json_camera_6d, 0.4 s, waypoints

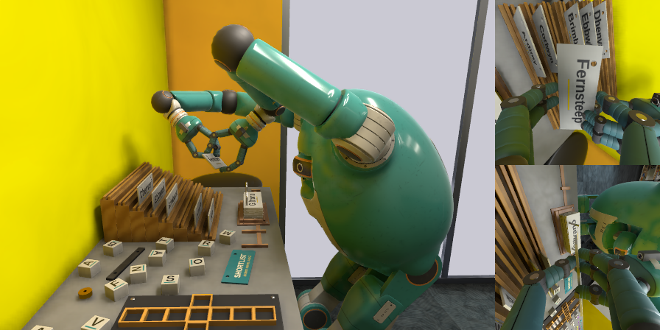R -107 -33 1086, 69 72 -8, 70 -69 -17, 0, tips 0 -8 145, 12 7 147, -12 8 146. L -91 -18 1042, -72 67 18, -67 -74 9, 54, tips 0 36 145, 12 -35 147, -12 -35 146. Base. Camera 414, -1 -97 -24
{"right": {"position": [-0.107, -0.033, 1.086], "rotation": [0.176, -0.065, 0.982, 0.699, -0.695, -0.171], "gripper": 0.000, "thumb": [0.000, -0.008, 0.145], "index": [0.012, 0.007, 0.147], "middle": [-0.012, 0.008, 0.146]}, "left": {"position": [-0.091, -0.018, 1.042], "rotation": [-0.191, 0.060, -0.980, -0.671, -0.736, 0.086], "gripper": 0.054, "thumb": [0.000, 0.036, 0.145], "index": [0.012, -0.035, 0.147], "middle": [-0.012, -0.035, 0.146]}, "base": [0.000, 0.000, 0.000]}

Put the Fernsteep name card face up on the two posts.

{"right": {"position": [-0.107, -0.033, 1.086], "rotation": [0.176, -0.064, 0.982, 0.699, -0.695, -0.171], "gripper": 0.003, "thumb": [0.000, -0.011, 0.145], "index": [0.012, 0.010, 0.147], "middle": [-0.012, 0.010, 0.146]}, "left": {"position": [-0.091, -0.018, 1.042], "rotation": [-0.191, 0.061, -0.980, -0.671, -0.736, 0.086], "gripper": 0.054, "thumb": [0.000, 0.036, 0.145], "index": [0.012, -0.035, 0.147], "middle": [-0.012, -0.035, 0.147]}, "base": [0.000, 0.000, 0.000]}
